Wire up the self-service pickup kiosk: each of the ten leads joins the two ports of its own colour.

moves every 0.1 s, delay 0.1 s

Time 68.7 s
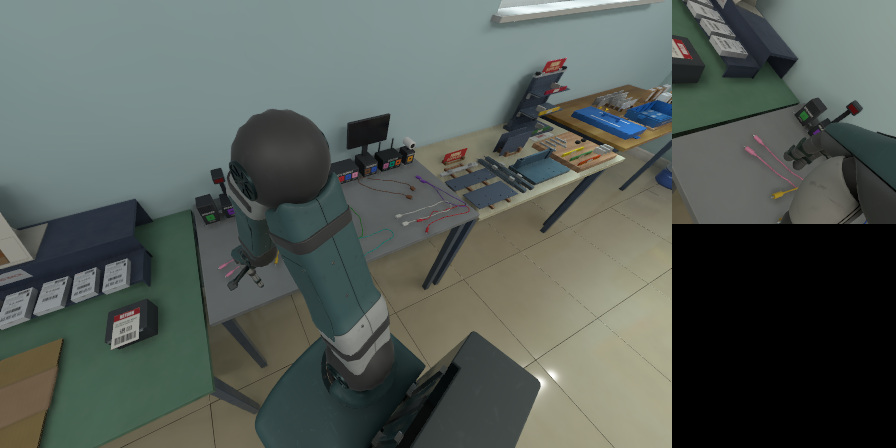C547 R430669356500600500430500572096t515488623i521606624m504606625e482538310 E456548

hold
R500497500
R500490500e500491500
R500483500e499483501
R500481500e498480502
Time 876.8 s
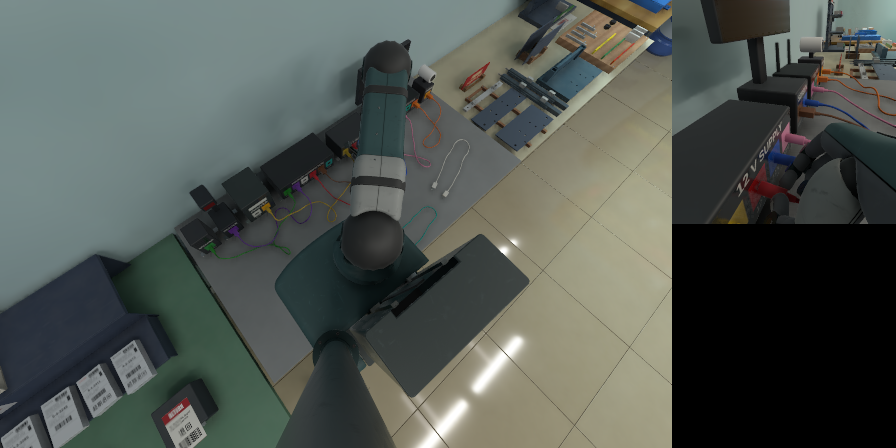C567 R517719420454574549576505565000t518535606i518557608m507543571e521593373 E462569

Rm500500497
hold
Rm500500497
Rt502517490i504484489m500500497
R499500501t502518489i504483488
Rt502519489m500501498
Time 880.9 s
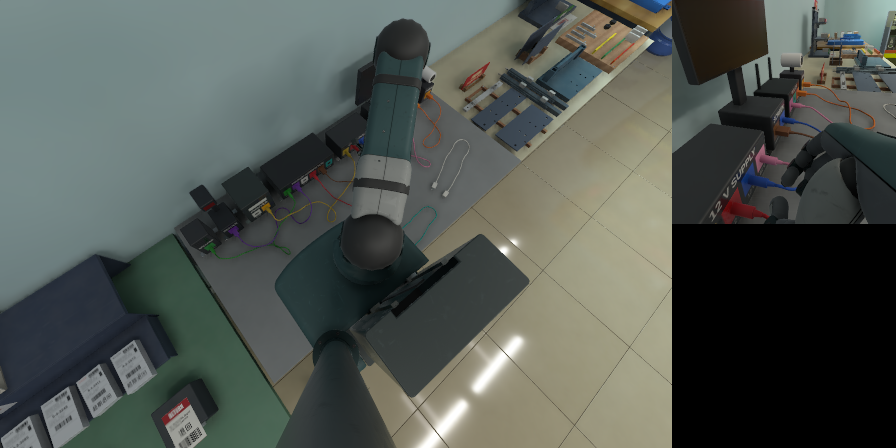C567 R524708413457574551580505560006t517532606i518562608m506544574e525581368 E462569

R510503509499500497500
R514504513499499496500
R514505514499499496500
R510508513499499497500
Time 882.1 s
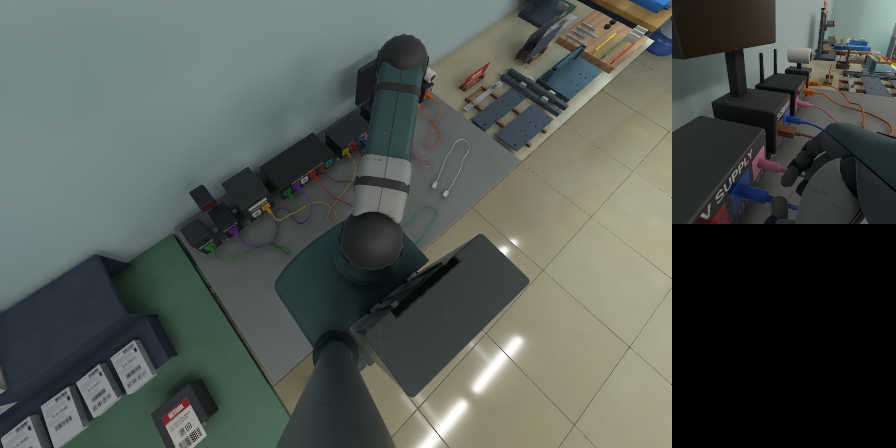C567 R528717423460578548578501563006t517532606i518562608m506544574e527589370 E462569

R496508505
hold
R499501501
hold
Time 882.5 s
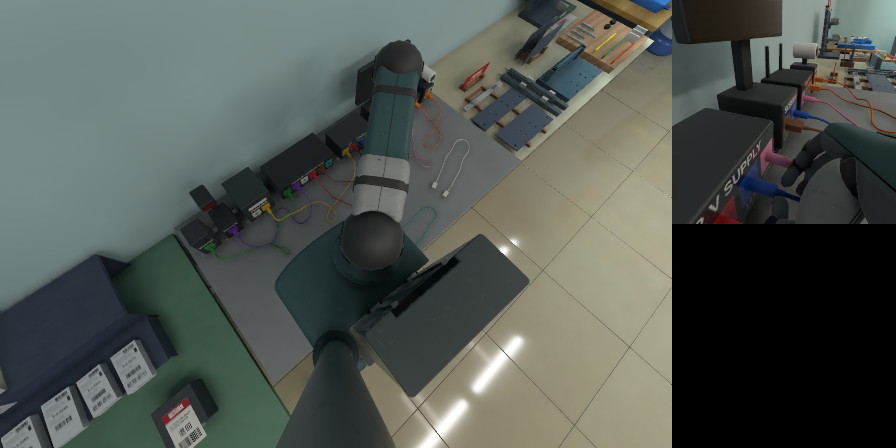C567 R526719425459578548577501564006t517532606i518562608m506544574e526592372 E462569

Rt501505500i501495500
hold
Ri500495500
Ri500495500
Rt500498499i500498499
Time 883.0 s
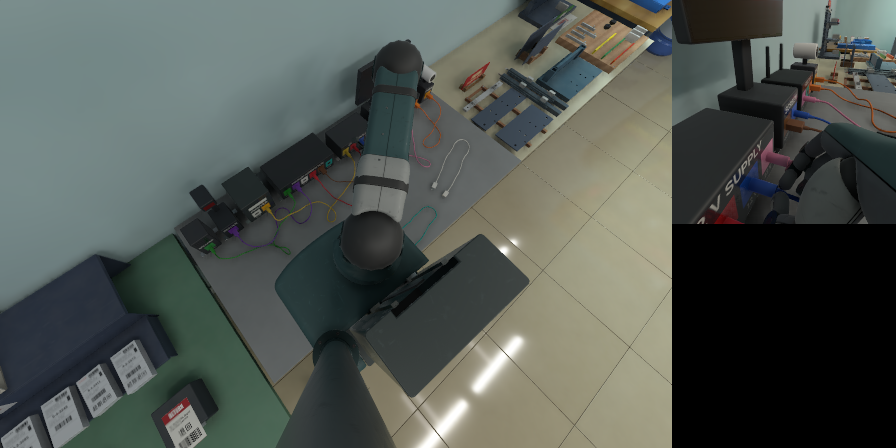C567 R526719425459578548577501564000t518536607i518557608m506544574e526592372 E462569

Rt500500498i501497497m500500498
Rt500502498i501496497m500500497
Rt500503499m500500497
Rt500503499i500497499m500500497
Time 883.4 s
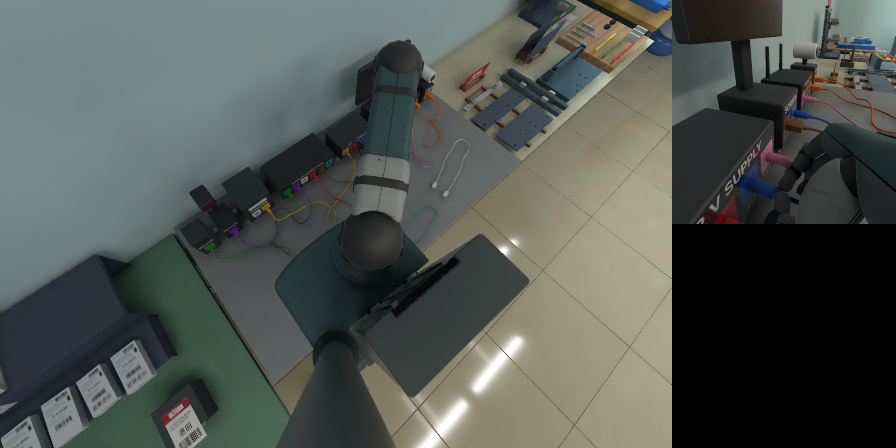C567 R527719425459578548577501564000t518536605i519554606m506544572e526592372 E462569

Rt500504499i500496499m500500497
Rt501505498m500500497
Rt501506498i501495498m500500497
Rt501507497i501494497
Rt500503498i500497498m500500499
Rt500500499i500500499m500500502
Rt500497500i500502500m500500502
Rt500495502i499504500
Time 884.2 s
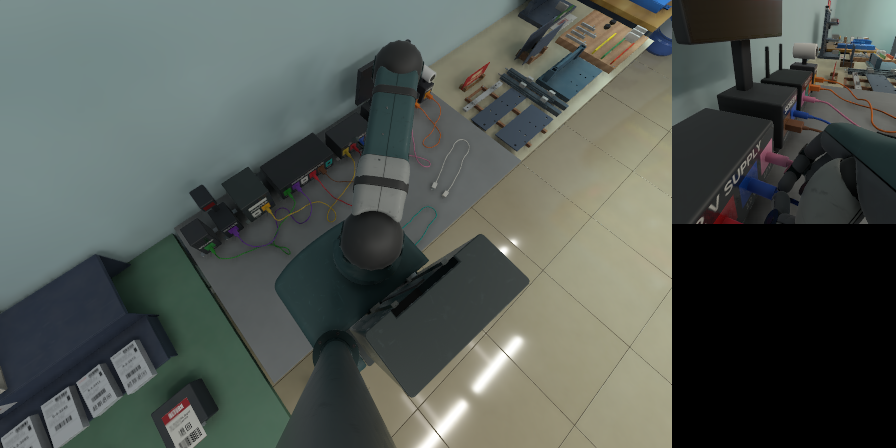C567 R527719425459578548577501564000t518537606i519554607m506544567e526592372 E462569

Rt500497500
Rt500499500i499504500m500500501
Ri500503501m500500502
Rm500500502
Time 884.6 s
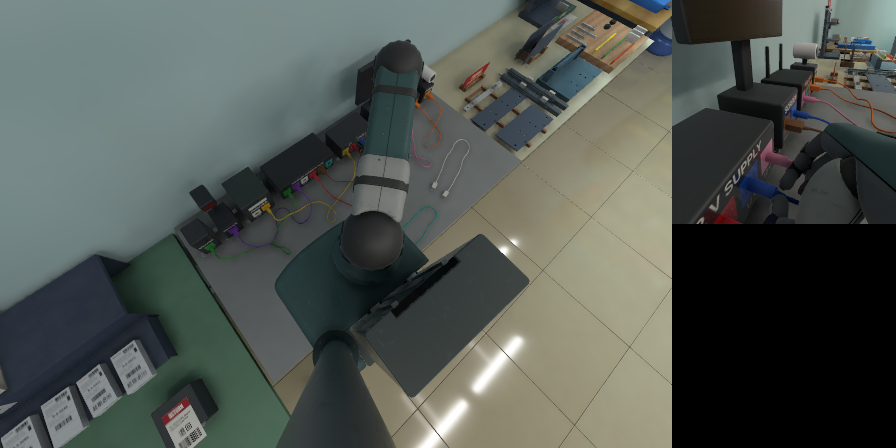C567 R527719425459578548577501564003t518533606i518558607m506544569e526592372 E462569

Rm500500502
R501501500i500501500m500500502
R501502500t500505500i500495500m500500504
Rm500500503
Ri500495500
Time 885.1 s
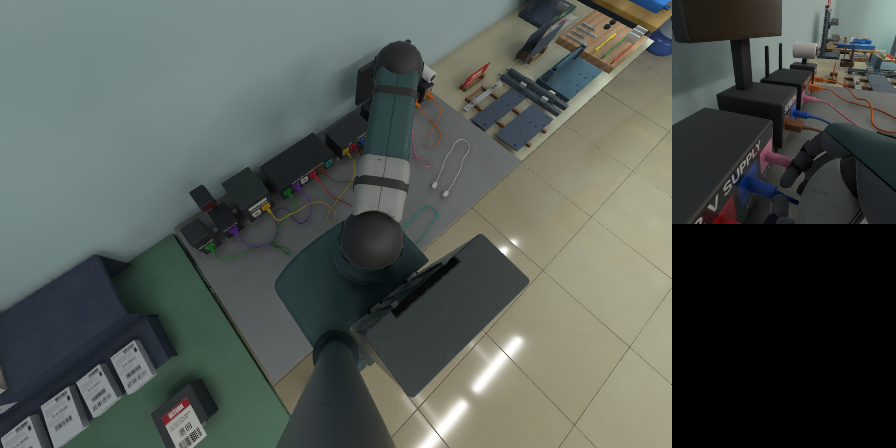C567 R527720425459578548577501563002t518534606i518559608m506544573e526593372 E462569

Rt500497500i501495500
Ri501495499
Rt500501499i500497498
Rt501508496i501494495m500500497
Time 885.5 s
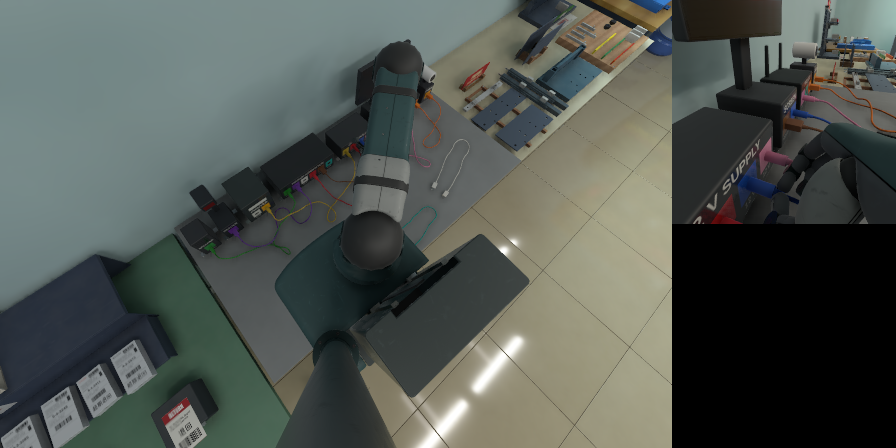C567 R527720425459578548577501563000t518535606i519553608m506544574e526593372 E462569

Rt501510495i502493495
Rt501506498i501495498m500500497
Rt500506497i500494497m500500497
Rt501508496i499493496m500500497
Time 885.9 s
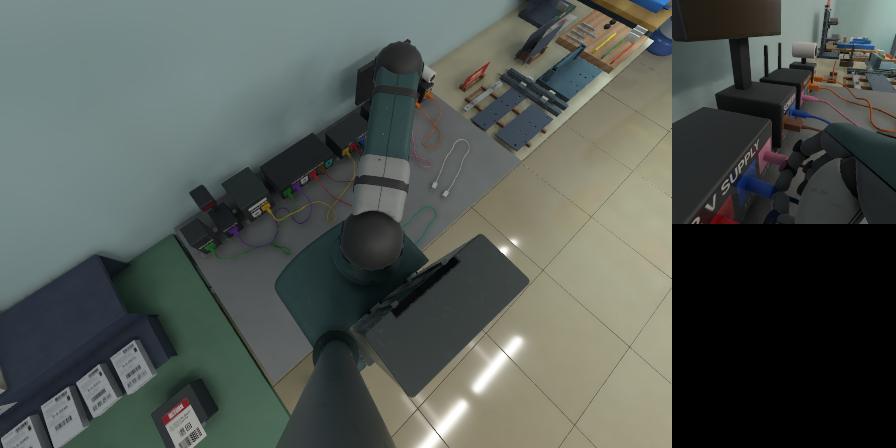C567 R527720425459578548577501563000t518536606i522553608m506544571e526593372 E462569

Rt500506497i500494497m500500497
Rt501508496i501493496m500500497
Rt501507497i501494497m500500497
Rm500500497
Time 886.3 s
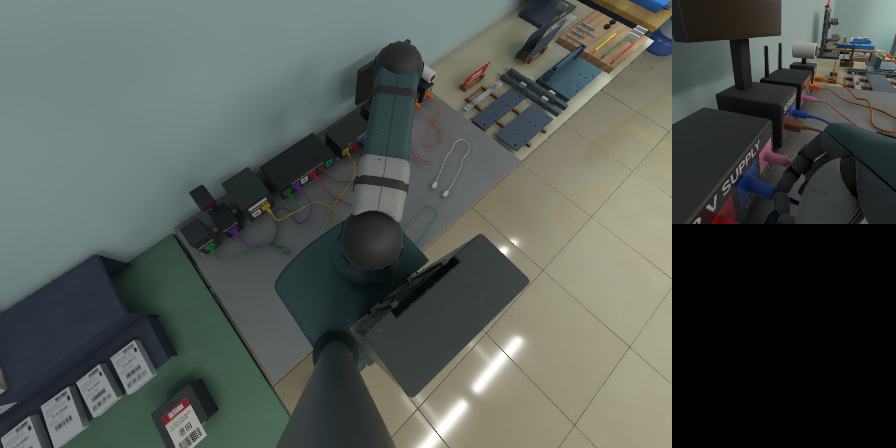C567 R527720425459578548577501563000t517536606i519553608m507544567e526593372 E462569

Rt501511494i501490494m500500497
R499500501t501514492i501488492m500501498
R498500502t502515491i502486491m500501498
R498500502500499500500t502517490i502485489
